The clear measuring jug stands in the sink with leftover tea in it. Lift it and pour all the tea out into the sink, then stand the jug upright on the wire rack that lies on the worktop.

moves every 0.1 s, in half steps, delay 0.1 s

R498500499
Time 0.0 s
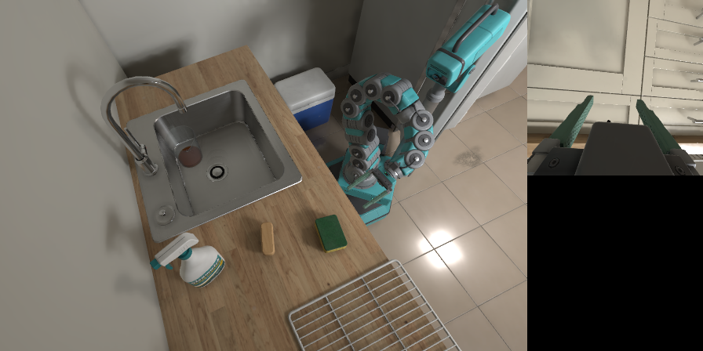C560 R565745364417529452550500413080e605696447

R498496499
R499484502e500484500
R499468502e500466500
R498456499e500456500
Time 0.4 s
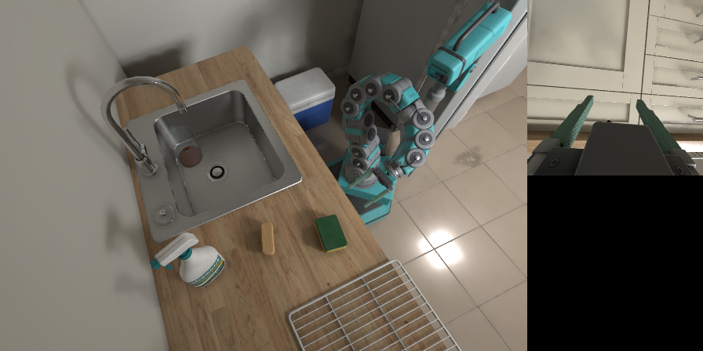C560 R565742364417529452550500413080e605694448

R498448499e496454502
R498452499e496456502
R498458499e500458500
R499458502e502458501
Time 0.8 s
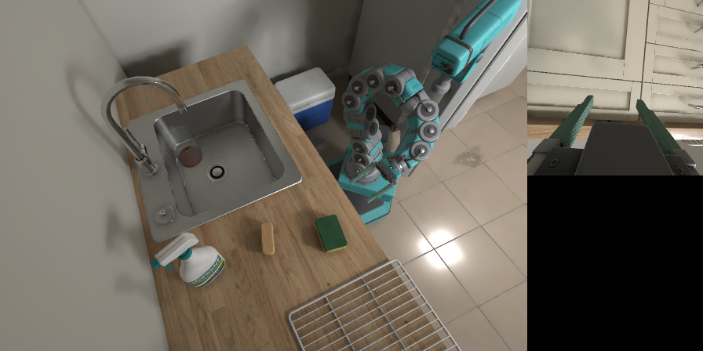C560 R565732364417529452550500413080e604684448

R499458502e502458501
R498464499e501460498
R498474499e505464497
hold
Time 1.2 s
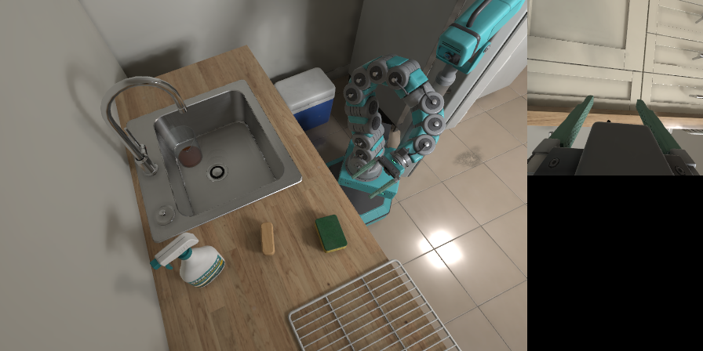C560 R565723364417529452550500413080e604675448

hold
hold
hold
hold
R494500495499496492500
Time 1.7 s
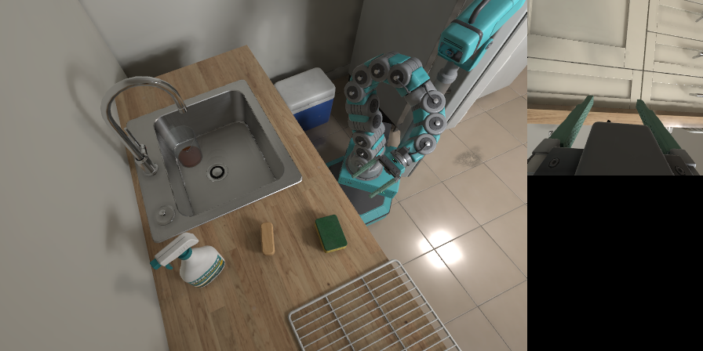C560 R565722364417529452550500413080e605673448

R490500490498494483500
R486502489496492476500
R486504486494488472500e440496531
R486504486492486468500e429498536
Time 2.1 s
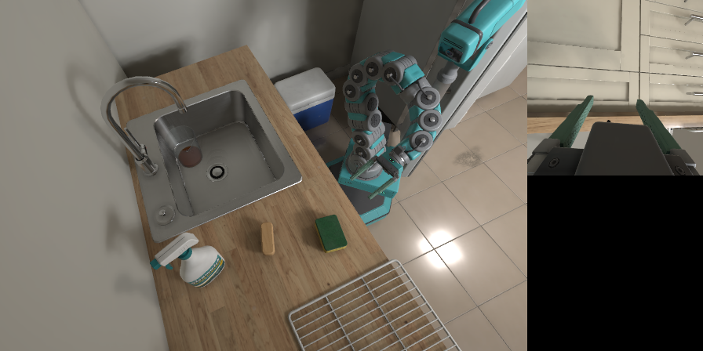C560 R564723363423537449553493415080e599672451

R487502490491488470500e445502538
R495500491490490474500e465506538
R495498493489490476500e473510537
R497496495487490477500e477510538
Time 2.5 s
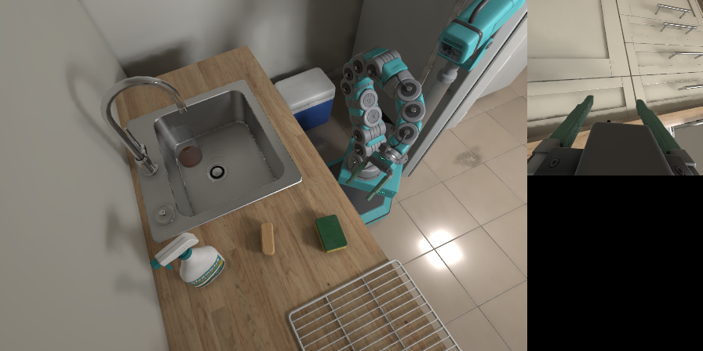C560 R561724360437549440556475421080e588672458

R497496495487492477500
R498496496486494476500
R501492498483496474500
R504488501482500471500
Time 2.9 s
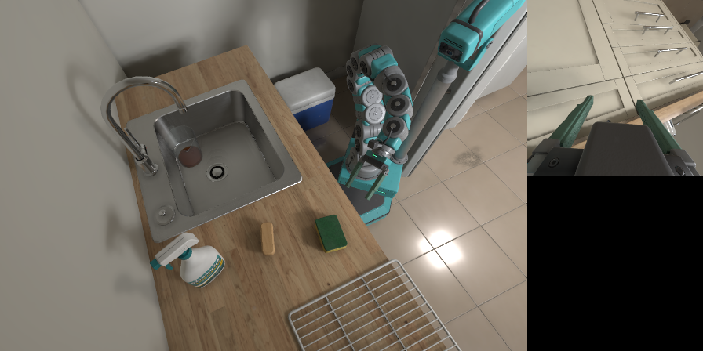C560 R561723359449552432554458427080e585674465

R506486499482500471500
R503482500477504464500
R504474501470510451500
R501464506471516444500
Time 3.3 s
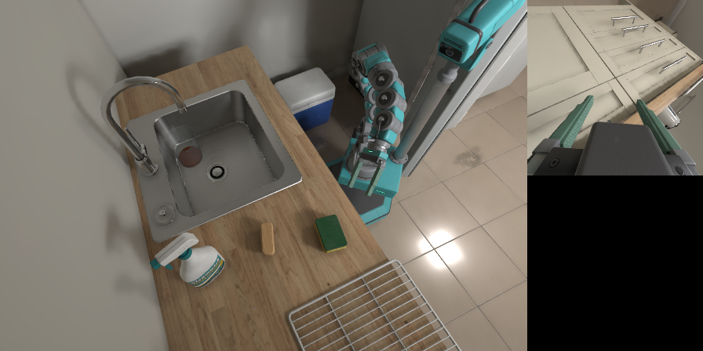C560 R562720359461552424541436435080e584678473

R497454508473520441500
R491450508476522440500
R483444512477524441500
R476440511479526443500
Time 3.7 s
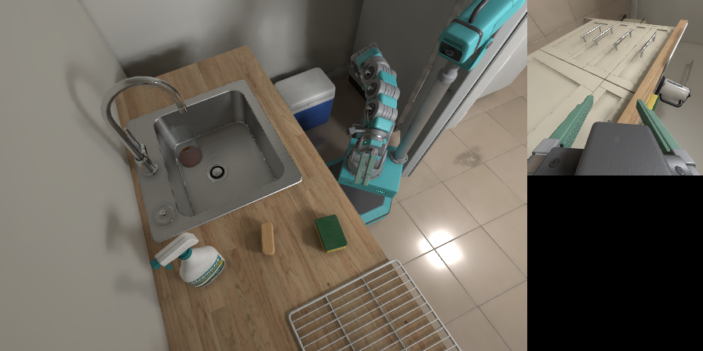C560 R561710361471550418497414449080e580681479

R474440507481528444500
R466440504481532447500
R460442499482536448500
R452444493480540451500
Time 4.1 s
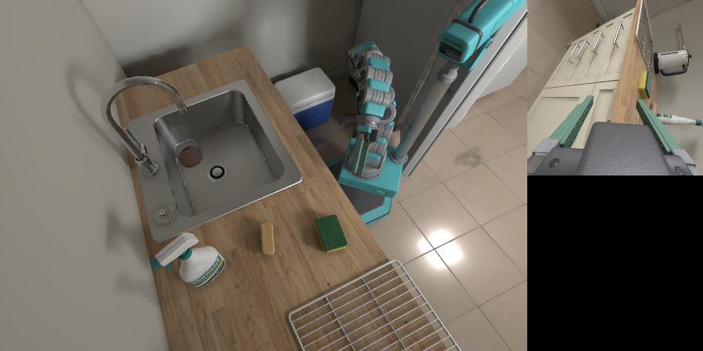C560 R555696364475548416451419468080e578677481

R447446486479544453500
R434452481479546455500
R420462475479548458500
R406468477478548463500
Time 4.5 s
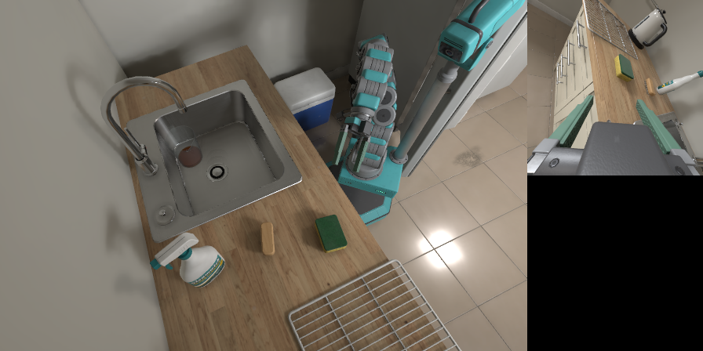C560 R543685361466547419419442501080e584668475

R396482480479546465500
R389492489479546468500
R386498496481546472500
R387502508482546478500
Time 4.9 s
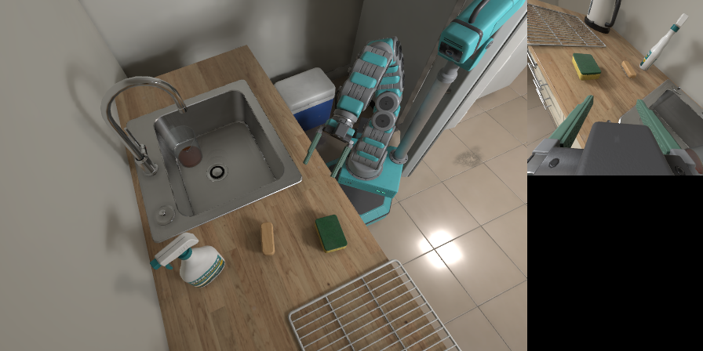C560 R521680357451547426413470538080e585661461

R387506518481548482500
R388502529481548485500
R390502536483548489500
R393502545483548492500
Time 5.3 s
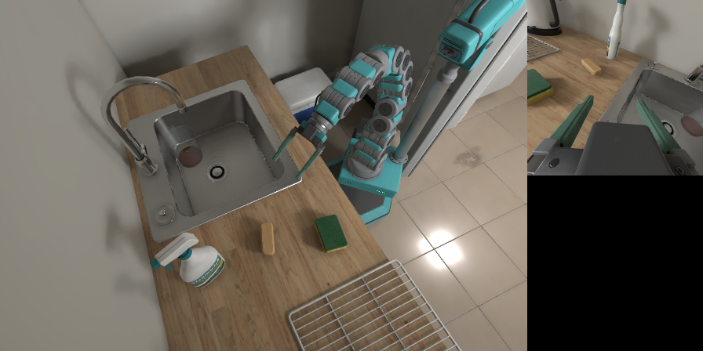C560 R497680361435546440429490570080e584657447

R397504554485546493500
R399506558487544494500
R402506563488542496500
R407506567491540495500e458504459
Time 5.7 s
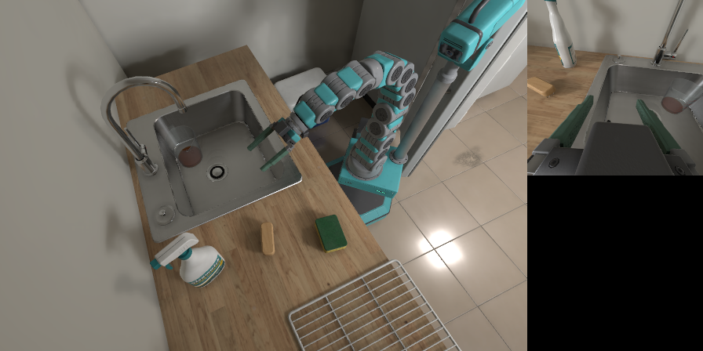C560 R474680372420545459456504590080e580656434

R409504571494538495460e452504464
R410508572495534496460e446506465
R410512572498530496460
R413510572498528496500
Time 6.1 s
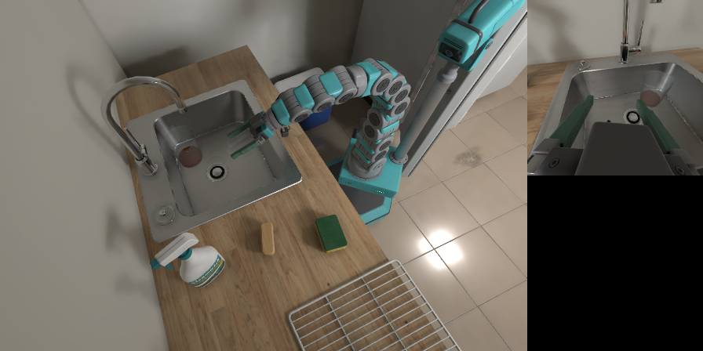C560 R454682386414547480483512598080e569657426

R414516570499524494460
R417518572502518497464
R417524572504514495500
R421520571504508495500
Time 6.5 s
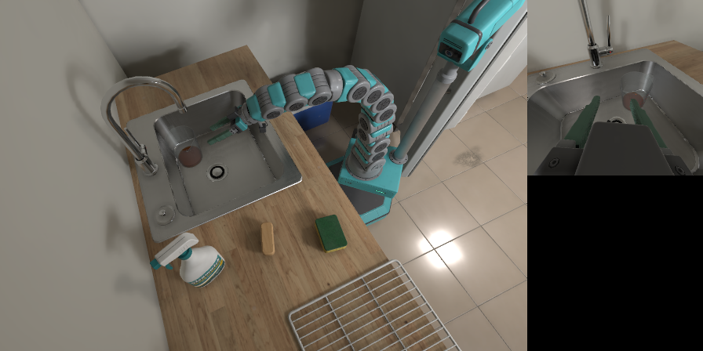C560 R435685401414551494501513599052e553660424

R423528569504504495500
R424528570505502497500
R426532569507500495500
R433526562504496498500
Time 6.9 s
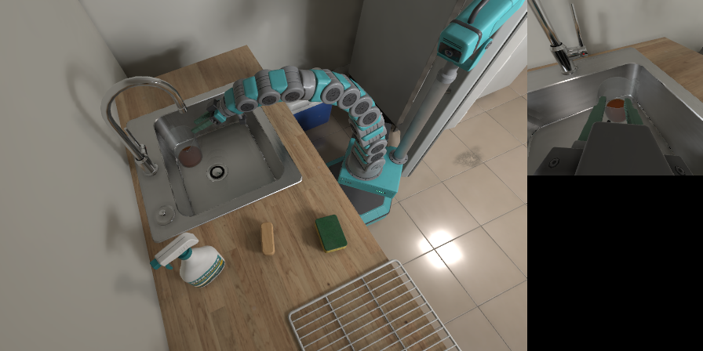C560 R417692416417555499505510599034e534666429

R442528554504494498500
R461520540503494500500
R475512526
R489504514502498501500
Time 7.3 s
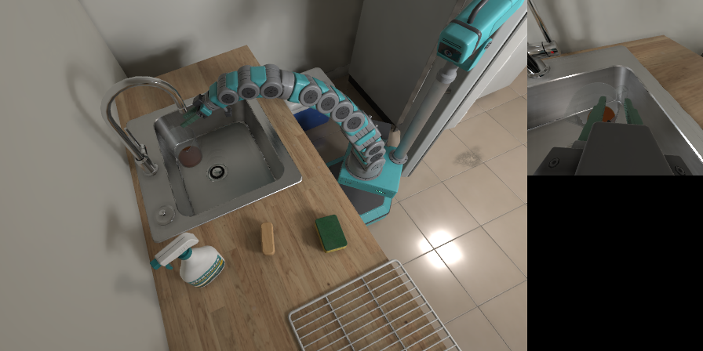C560 R404698428418557497501507600034e521674435

hold
hold
hold
hold
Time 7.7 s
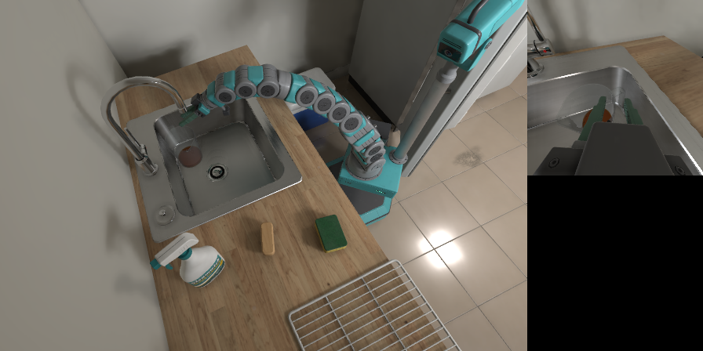C560 R403699430418557496500506600034e519675435

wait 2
R503496500
hold
R503496500
R503496500
hold
R503500500
R498506499
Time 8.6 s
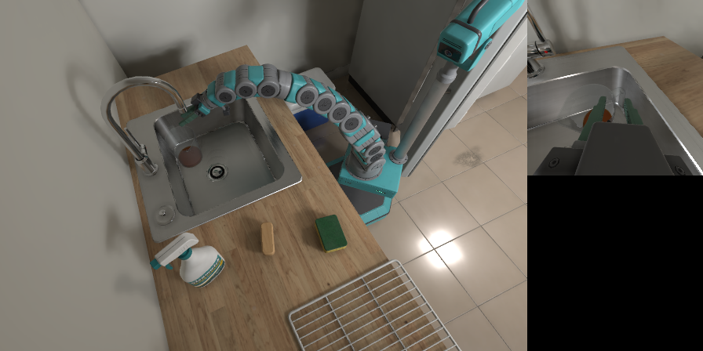C560 R403698430418557497500506600034e519675435

R494516498499500502500
R485532496499498504500
R481542495499498507500
R478542495499498507500
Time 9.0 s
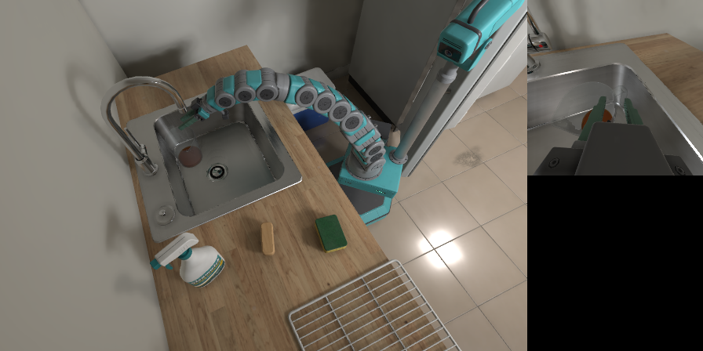C560 R400704429417555496499507600034e519676436

R480540497499498504500
R481530498
R486520499
R493510499
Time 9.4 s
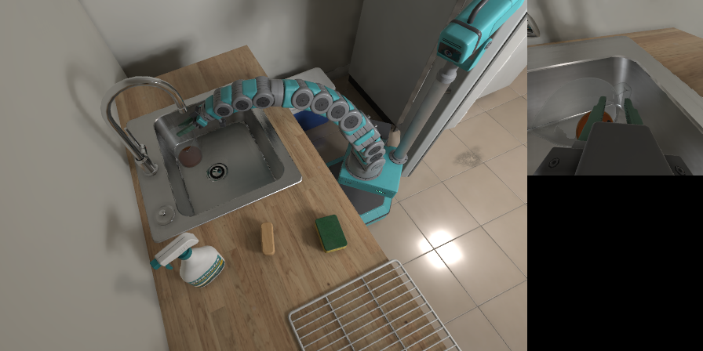C560 R395712428415553495498507600034e516680437

R497504500
hold
R502498501500500500467
R502498501
hold
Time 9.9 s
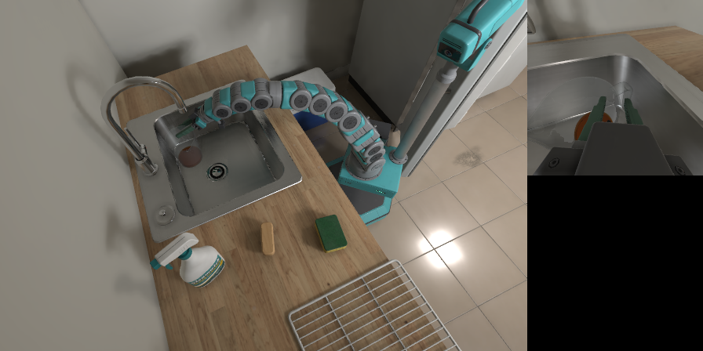C560 R394713428415553495498507600034e515681437

hold
hold
hold
hold
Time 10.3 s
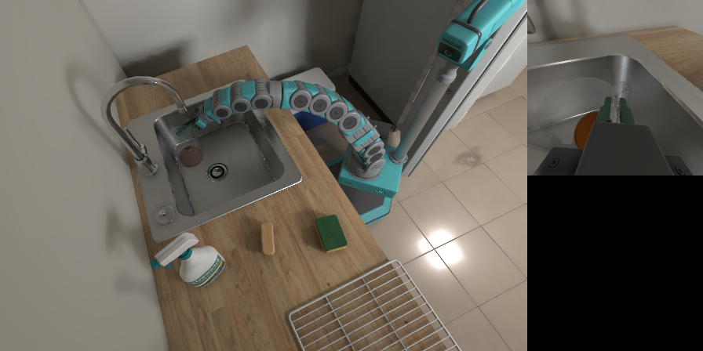C560 R394713428415553495498507600014e514682437

hold
hold
hold
R503488500
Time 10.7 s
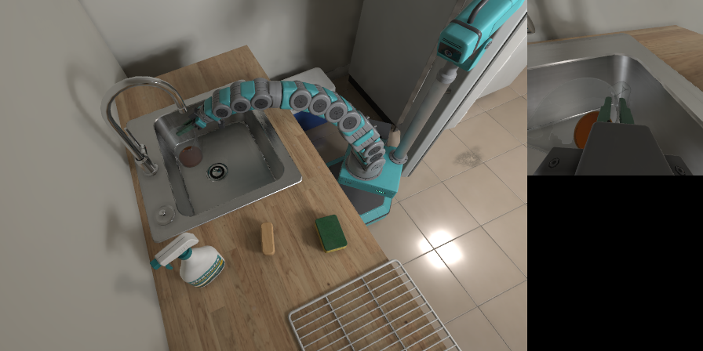C560 R394713428416553495498507600013e514682437

R503476500
R509456502
R514448501
R516454500
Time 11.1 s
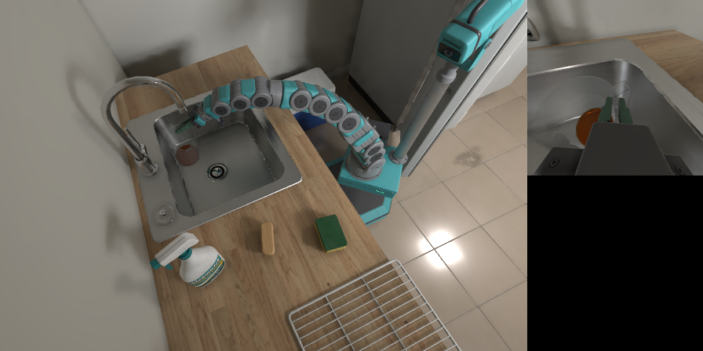C560 R395709428415553495498507600010e515680436

R511468499
R507484501
hold
hold
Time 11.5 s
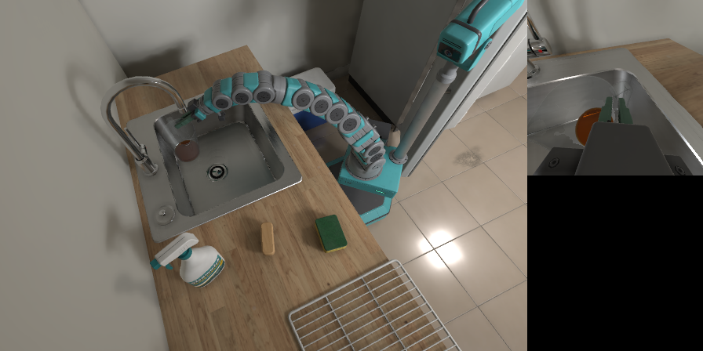C560 R397702428415553495498507600010e516678435

hold
R505494497500498503500
R506492492505494504500
R510486487512488507500
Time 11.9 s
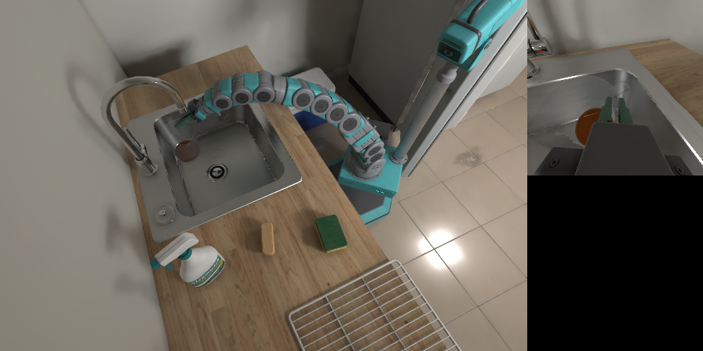C560 R397702428415553495498506600010e517678436

R515480481519484512500
R517480478522482515500
R516482477524480514500
R517484478524480514500
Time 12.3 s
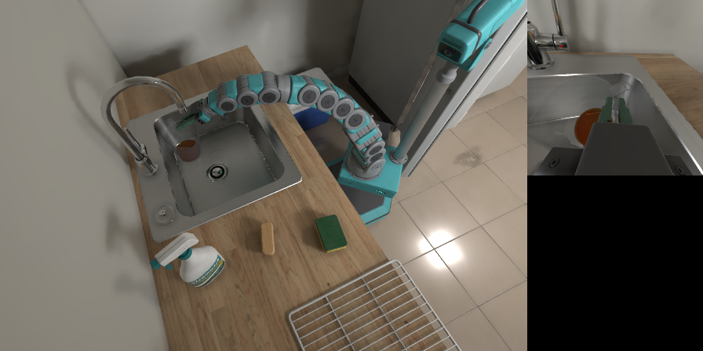C560 R399699424412547492487492599010e521676437

R519482479525480517500
R518482484525482517500
R514486483526482515500
R515484484528484517500
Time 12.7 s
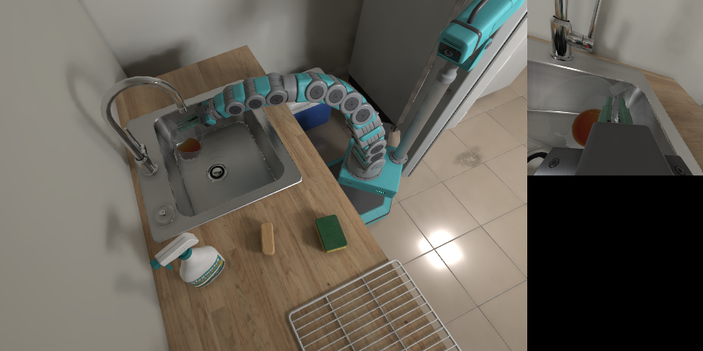C560 R402696419408537488476470592010e527674439

R517484485526484518500
R517484488526486518500
R516484490526486518500
R516484487525486520500
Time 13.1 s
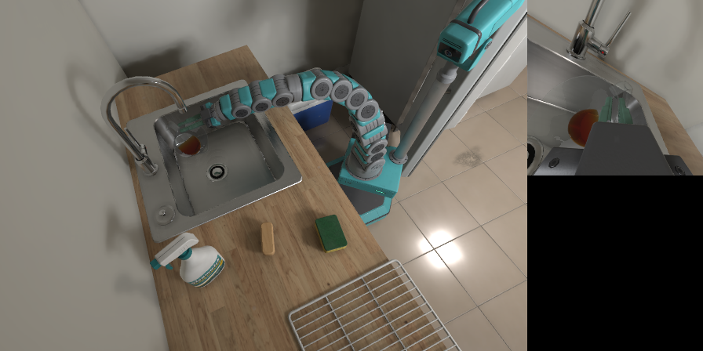C560 R405693416405528484471448580010e532673441

R517480488525488520500
R517478488525490520500
R516474492525490520500
R516470492521492519500
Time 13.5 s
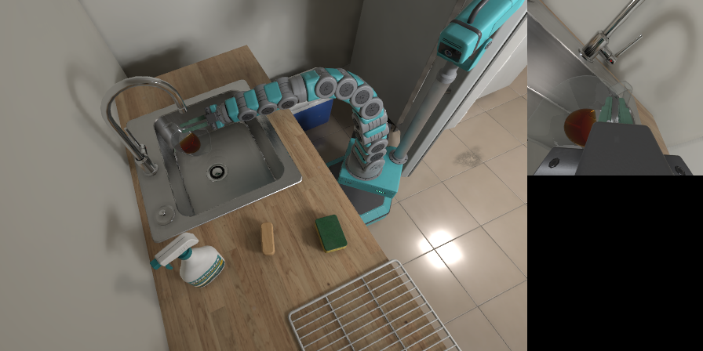C560 R408690413404517480474429565010e535673442

R515476494518494516500
R513476493518494516500
R511476496516494515500
R511472496513494516500
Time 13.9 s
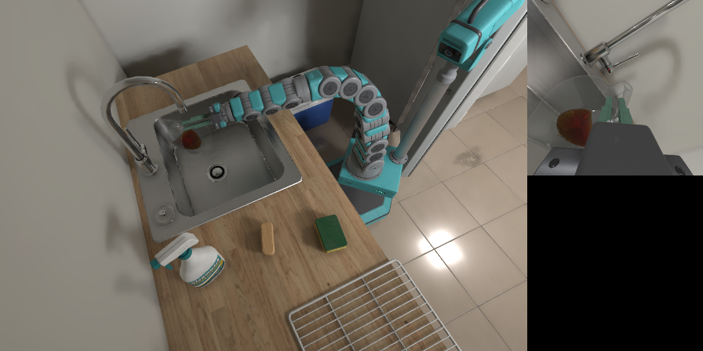C560 R411685412403508477481417552010e539672441

R510470497515496517500
R511472499515496517500
R512472497515496517500
R510472500515496517500
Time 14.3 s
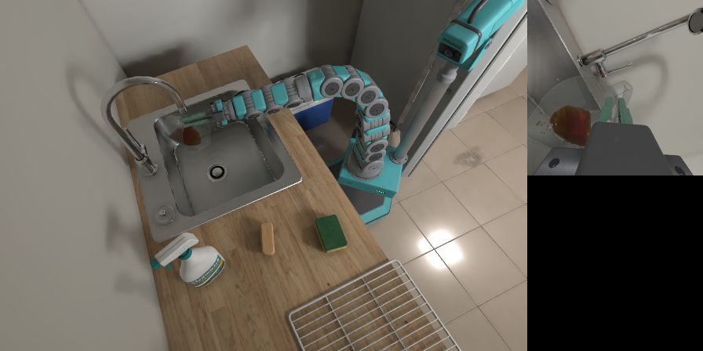C560 R413679411404499473489410542010e540672441

R508472499516496515500
R510472500514498514500
R511472499513498516500
R510474500515498517500
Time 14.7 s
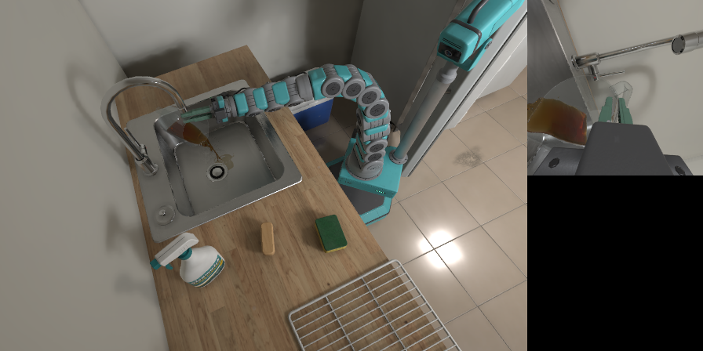C560 R415673411405492470499405531010e542671441

R508472499515496517500
R508472499515498517500
R509474502515498517500
R510474500515498517500
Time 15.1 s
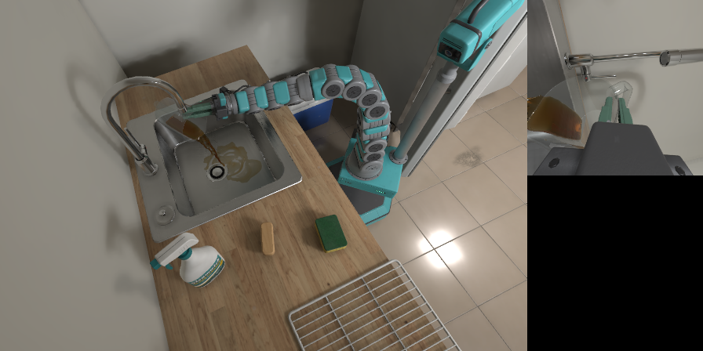C560 R416668411407484467510403520010e542671440

R509476502515498517500
R508476499515498517500
R508476499515498517500
R507478498514498514500
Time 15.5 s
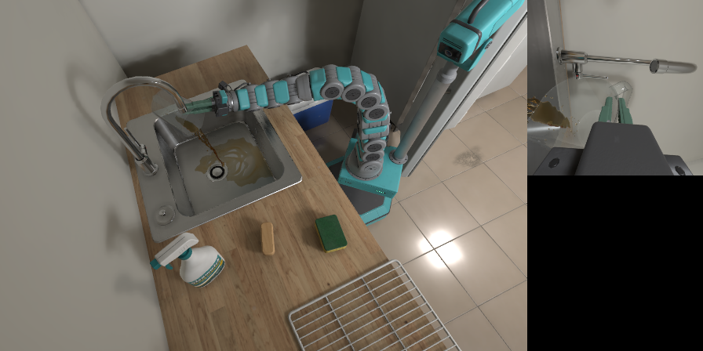C560 R418663411410477464522403509010e542671439

R506482499511498511500
R506488499508498509500
R504492501
R503494502502500504500
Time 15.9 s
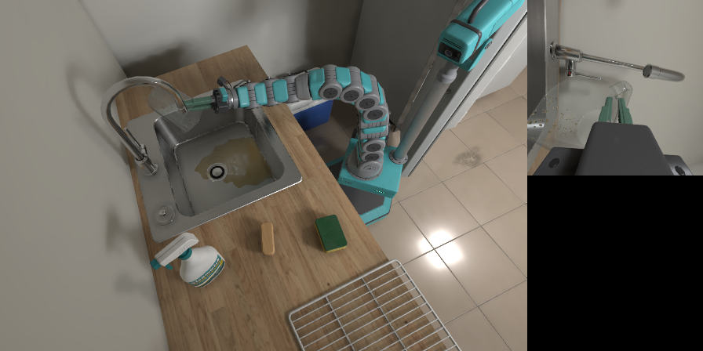C560 R419660410413472460530405501010e541671440

hold
hold
hold
R511500496497500498500
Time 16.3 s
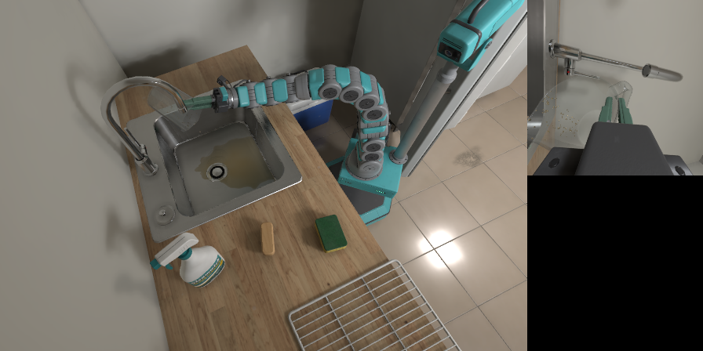C560 R419659411413472460531405500010e541671440

R522504492492500494500
R539506483487502487500
R553508475481502482500
R562508467477500477500
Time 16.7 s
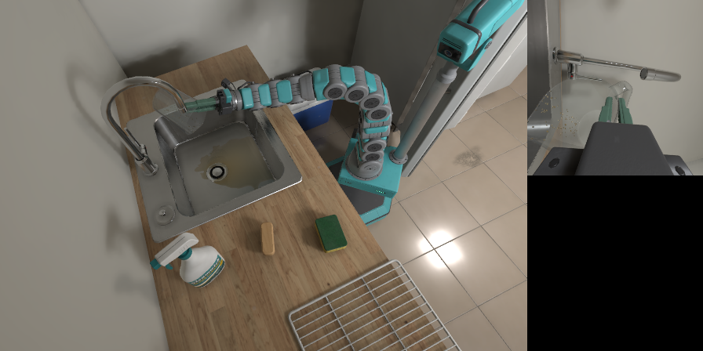C560 R423661409411474462525403506010e546670438

R563506463475498473500
R567498456475498473500
R566498452477496471500
R565490447479494471500
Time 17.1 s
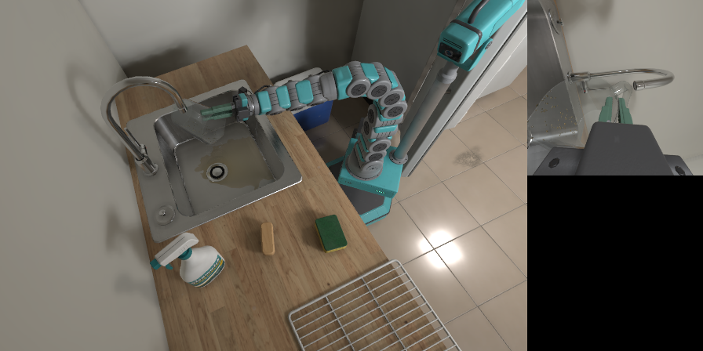C560 R437663401407485466506403525010e562665435

R565488444479492471500
R564484441481492470500
R564478441484490469500
R561478441484488469500
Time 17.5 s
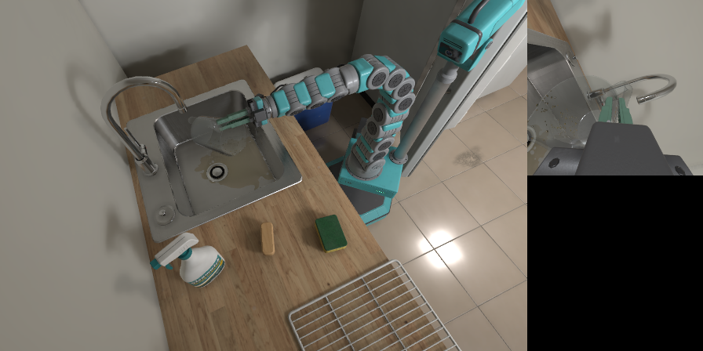C560 R452660388407501462483410540010e573661439

R558478439485486470500
R558478439486486469500
R558478439489486469500
R557476438489486469500
